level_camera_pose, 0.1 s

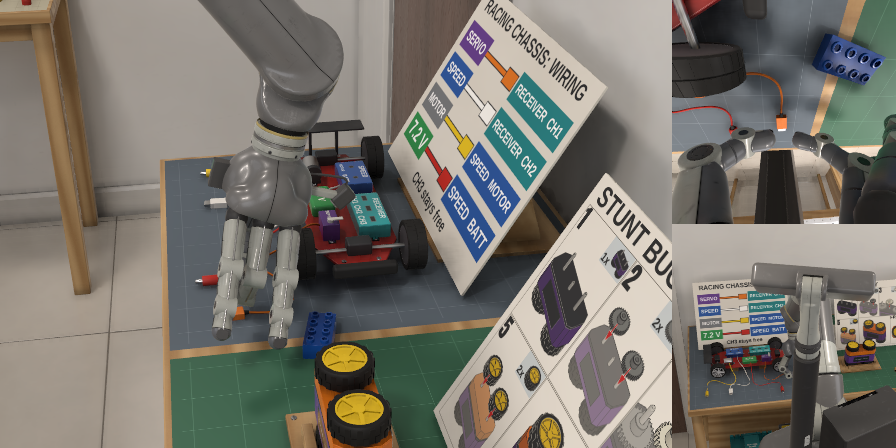R -115 616 942, -27 95 -13, 16 -9 -98, 20, tips 0 -23 158, 30 125 156, 0 20 160, -30 125 157. Camera 1456, 0 49 87, 100 0 0
R471654486473595487516491402020t500500500i500500500m500500500r500500500

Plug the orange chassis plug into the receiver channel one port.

R471655486474596488517492402020
